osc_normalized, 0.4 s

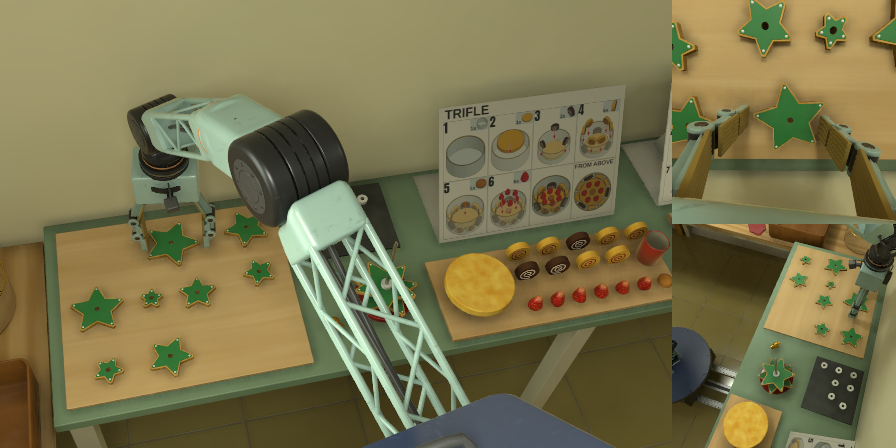R 924 351 30, 0 0 -100, 13 99 0, 111. Base. Camera -92 374 1424, 57 -21 -80, -24 -97 8

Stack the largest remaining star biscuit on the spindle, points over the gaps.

[0.000, 0.000, 0.000, -0.001, 0.001, -0.014, -0.08, 0.000, 0.000, 0.000]
